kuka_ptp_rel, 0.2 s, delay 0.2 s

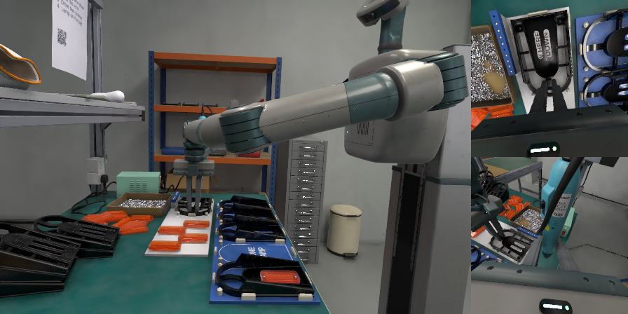R joints 74 74 -88 130 -146 44 -121, 622 -308 179, 76 28 -59, 35 -94 0, 36. L joints 74 5 -87 75 74 -87 -19, 630 -67 21, 0 0 -100, -100 -1 0, 13. Torso joints 658. Base. Camera 531 885 328, -4 -99 -13, -100 3 4

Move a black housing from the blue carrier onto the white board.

R: GRIP(25.7)
L: GRIP(30.8)
